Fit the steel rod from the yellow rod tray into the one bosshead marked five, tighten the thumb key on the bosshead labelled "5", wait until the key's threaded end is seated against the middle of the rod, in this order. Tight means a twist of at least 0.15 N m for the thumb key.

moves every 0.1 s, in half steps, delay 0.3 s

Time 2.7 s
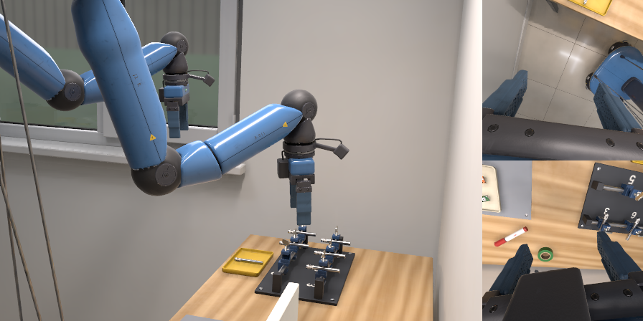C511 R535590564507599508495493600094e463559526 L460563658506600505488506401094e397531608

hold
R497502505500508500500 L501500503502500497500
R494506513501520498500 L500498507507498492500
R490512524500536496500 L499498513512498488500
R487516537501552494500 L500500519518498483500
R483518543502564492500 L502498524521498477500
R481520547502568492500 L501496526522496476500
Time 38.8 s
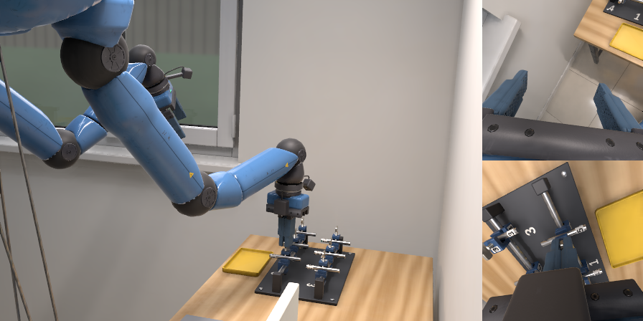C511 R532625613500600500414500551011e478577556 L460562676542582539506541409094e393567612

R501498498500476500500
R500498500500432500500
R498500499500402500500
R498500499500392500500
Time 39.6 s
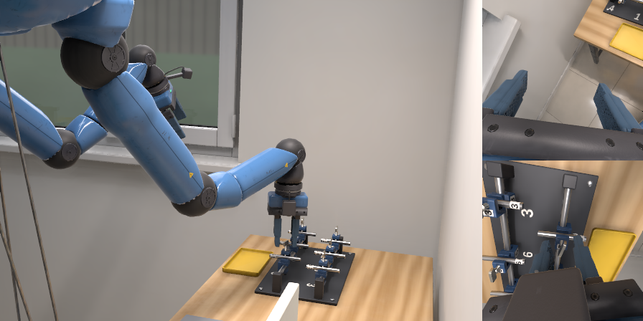C511 R532625613500600500401500487031e478577556 L460562676542582539506541409094e393567612

R500500500500394500500
R500498500500394500500
R498498499500392500500
R498500499500392500500
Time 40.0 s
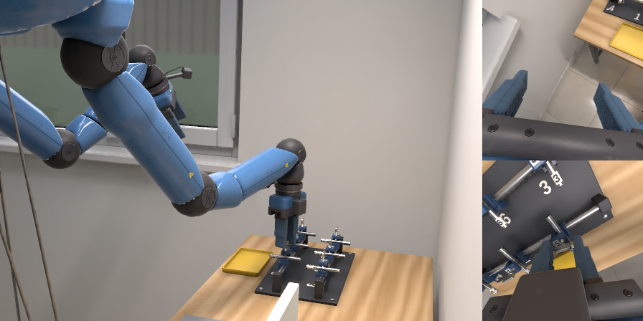C511 R532625613500600500444500417031e478577556 L460562676541582539506541409094e393567612

R500500500500392500500
R500500500500392500500
R500500500500392500500
R499500497500392500500
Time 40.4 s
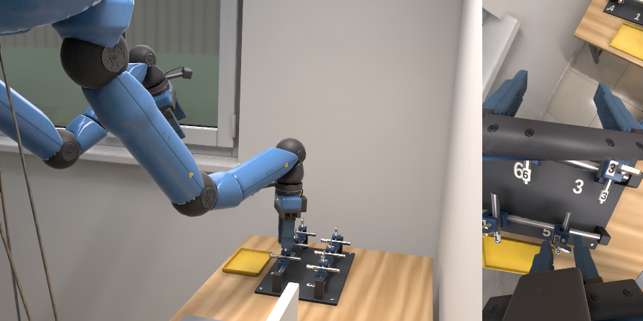C511 R532625613500600500523500403031e478577556 L460562676542582539506541409094e393567612

R501498498500392500500
R500498500500392500500
R500498500500394500500
R498500499500394500500
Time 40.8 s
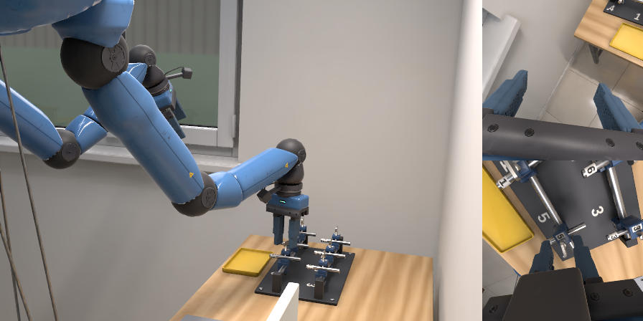C511 R532625613500600500588500452031e478577556 L460562676541582539506541409094e393567612

R500500500500392500500
R500500500500392500500
R500498500500392500500
R498498499500392500500
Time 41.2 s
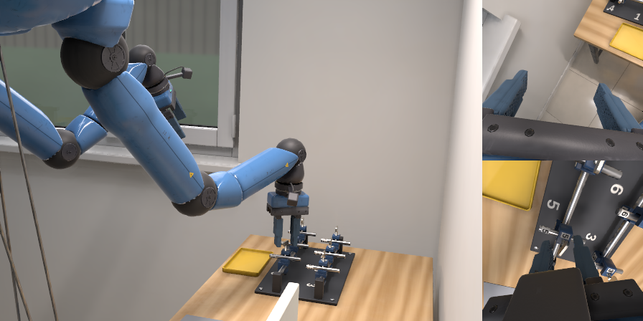C511 R532625613500600500595500532031e478577556 L460562676542582539506541409094e393567612

R498500499500392500500
R500500500500392500500
R500500500500392500500
R500498500500394500500
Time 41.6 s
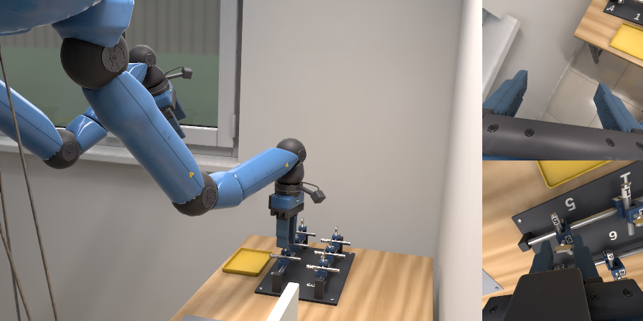C511 R532624613500600500539500592031e478577556 L460562676541582539506541409094e393567612

R500498500502418501500
R500498500502462501500
R500500500500490500500
hold
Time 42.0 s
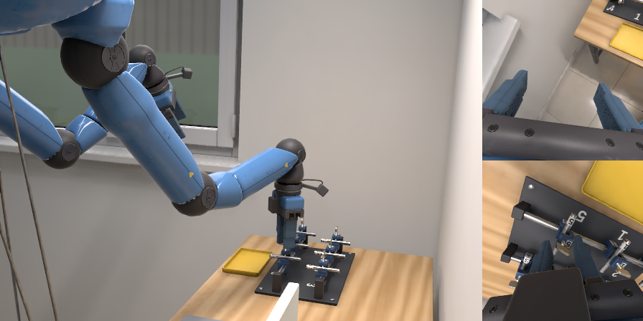C511 R532625613500600499459501591031e478577556 L460562676542582539506541409094e393567612

hold
R498498499501502498469
hold
R500500500500500500500
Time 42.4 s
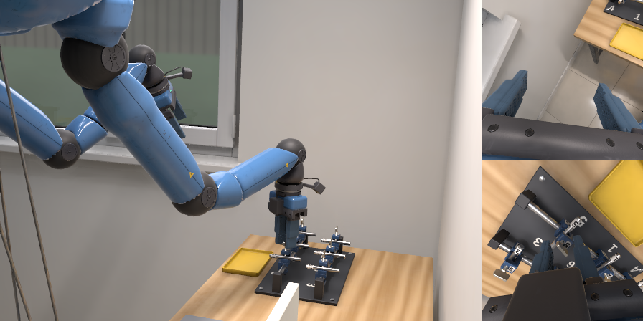C511 R532625613500600500443500582031e478577556 L460562676542582539506541409094e393567612

hold
hold
hold
R500500500
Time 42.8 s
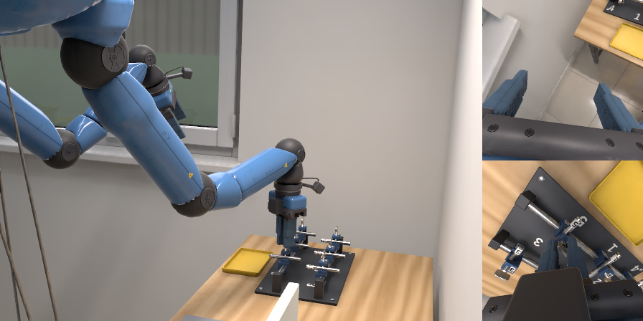C511 R532625613500600500444500583009e478578555 L460562676542582539506541409094e393567612

hold
hold
R500500500500548500506
R500500500500596500500
R500500500500612500500
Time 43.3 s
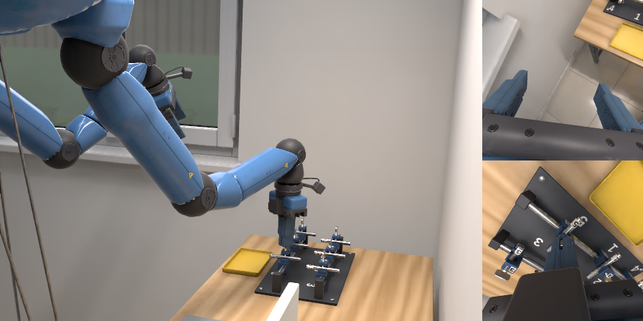C511 R532625613500600500444500583003e478577555 L460562676542582539506541409094e393567612

R500500500500612500500
R500500500500612500500
R500500500500612500500
R498500499499612502500
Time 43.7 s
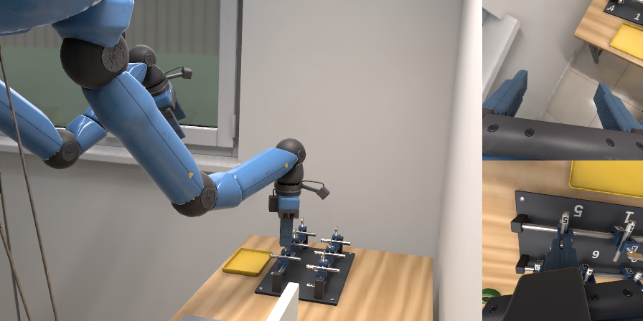C511 R532625613500600500509500600003e478578555 L460562676542582539506541409094e393567612

R498500499499614502500
R498500499500614500500
R499500497500612500500
R499500497499612502500
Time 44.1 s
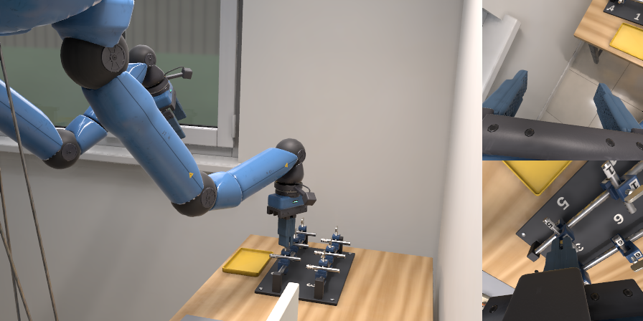C511 R532625613500600500582500557003e478577556 L460562676541582539506541409094e393567612

R497500498499612502500
R497500498500612500500
R497500498500614500500
R497500498502614501500
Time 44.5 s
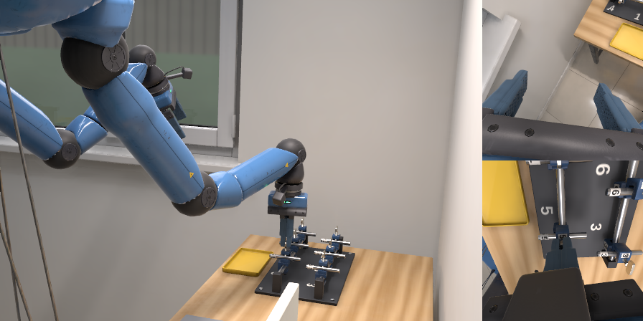C511 R532625613500600500597500474003e478577556 L460562676541582539506541409094e393567612

R497500498502614501500
R497500498499616502506
R497500498499608502506
R496500500500568500500
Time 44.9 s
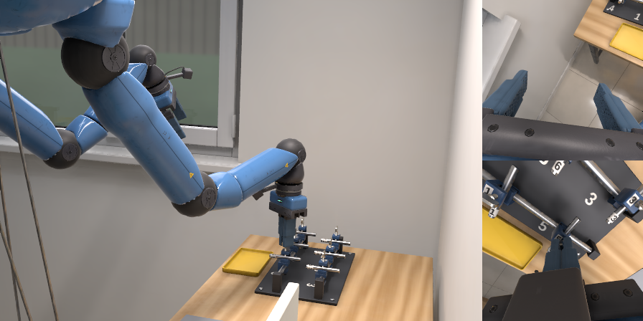C511 R532625613501600500543500410005e478577556 L460562676541582539506541409094e393567612

R498500499500526500506
R498500499502506501506
hold
hold
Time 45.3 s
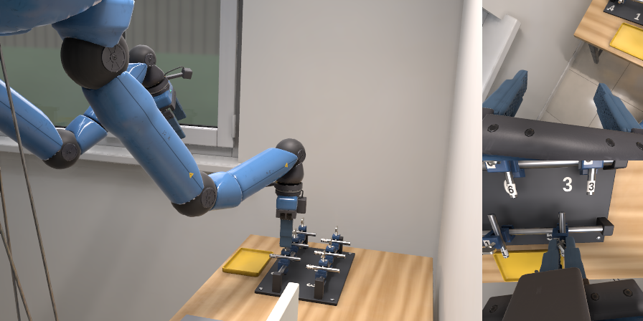C511 R532625613500600500484500401011e478577556 L460562676541582539506541409094e393567612

hold
R498500499500502500534
hold
hold
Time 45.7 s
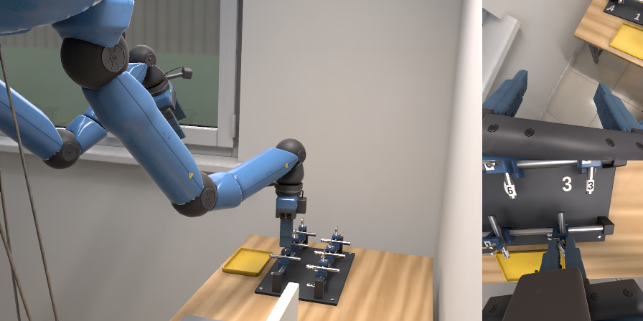C511 R532625613500600501483501401011e478578555 L460562676541582539506541409094e393567612

hold
R500488500
R500470500
R497452498502500497500
